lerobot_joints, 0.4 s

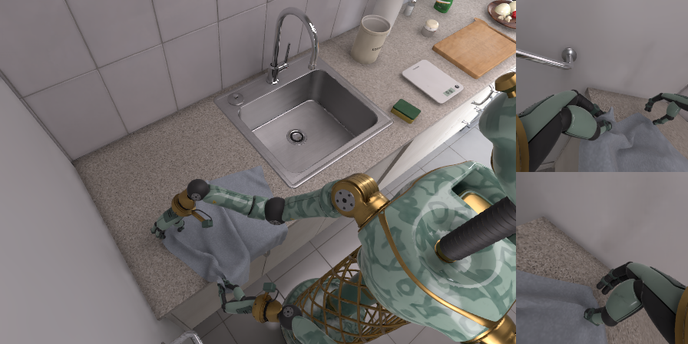R joints 24 27 -140 72 23 74 149, 418 -474 962, 3 -1 -100, 97 -26 4, 36, tips 13 15 104, 18 63 105, 3 64 105. L joints 61 -18 67 56 -17 23 8, 375 -263 985, -12 -93 -35, -98 4 21, 0, tips 14 -40 102, 19 -46 107, 4 -31 101. Torso joints 830. Camera 453 -81 1867, -35 -39 -85, -80 60 5
{"right_j1.pos": 24.3, "right_j2.pos": 27.4, "right_j3.pos": -139.9, "right_j4.pos": 71.8, "right_j5.pos": 23.4, "right_j6.pos": 73.6, "right_j7.pos": 148.9, "right_grip.pos": 44, "right_thumb_x.pos": 12.6, "right_thumb_y.pos": 15.2, "right_thumb_z.pos": 104.5, "right_index_x.pos": 17.7, "right_index_y.pos": 63.3, "right_index_z.pos": 105.1, "right_middle_x.pos": 3.5, "right_middle_y.pos": 63.7, "right_middle_z.pos": 105.1, "left_j1.pos": 60.5, "left_j2.pos": -17.5, "left_j3.pos": 66.9, "left_j4.pos": 55.6, "left_j5.pos": -17.0, "left_j6.pos": 23.5, "left_j7.pos": 7.9, "left_grip.pos": 0, "left_thumb_x.pos": 14.5, "left_thumb_y.pos": -40.0, "left_thumb_z.pos": 102.5, "left_index_x.pos": 18.9, "left_index_y.pos": -46.0, "left_index_z.pos": 106.6, "left_middle_x.pos": 4.3, "left_middle_y.pos": -31.3, "left_middle_z.pos": 101.2, "t1.pos": 829.5}

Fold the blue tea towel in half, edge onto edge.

{"right_j1.pos": 29.8, "right_j2.pos": 25.0, "right_j3.pos": -137.4, "right_j4.pos": 67.2, "right_j5.pos": 12.5, "right_j6.pos": 71.5, "right_j7.pos": 153.5, "right_grip.pos": 33, "right_thumb_x.pos": 12.6, "right_thumb_y.pos": 19.0, "right_thumb_z.pos": 104.5, "right_index_x.pos": 17.7, "right_index_y.pos": 60.0, "right_index_z.pos": 105.1, "right_middle_x.pos": 3.5, "right_middle_y.pos": 60.4, "right_middle_z.pos": 105.1, "left_j1.pos": 60.5, "left_j2.pos": -17.5, "left_j3.pos": 66.9, "left_j4.pos": 55.4, "left_j5.pos": -17.0, "left_j6.pos": 23.2, "left_j7.pos": 7.9, "left_grip.pos": 0, "left_thumb_x.pos": 18.2, "left_thumb_y.pos": -69.6, "left_thumb_z.pos": 82.3, "left_index_x.pos": 14.1, "left_index_y.pos": -16.0, "left_index_z.pos": 89.4, "left_middle_x.pos": 4.8, "left_middle_y.pos": -25.9, "left_middle_z.pos": 97.0, "t1.pos": 829.5}
